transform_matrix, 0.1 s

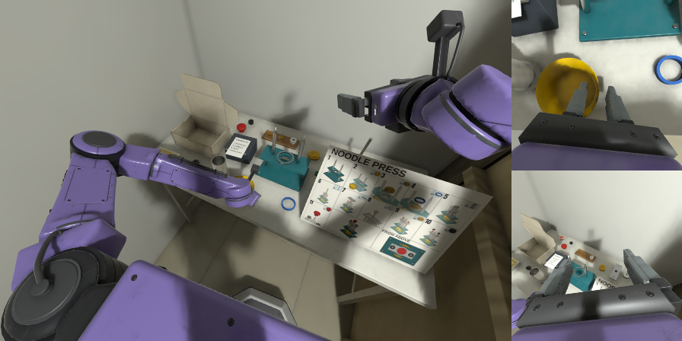R 530 -71 486, 85 32 -43, 44 -87 22, 94. L 487 172 42, 52 1 -85, -29 -94 -19, 36. Base. Camera 121 25 693, 58 20 -79, 33 -94 0
right matrix: 0.299 0.441 0.846 0.530 0.374 -0.870 0.322 -0.071 0.878 0.220 -0.425 0.486; gripper: 0.094
left matrix: 0.801 -0.295 0.522 0.487 -0.349 -0.937 0.006 0.172 0.487 -0.187 -0.853 0.042; gripper: 0.036
base: 0.000 0.000 0.000

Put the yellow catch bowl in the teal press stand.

left gripper: 0.000
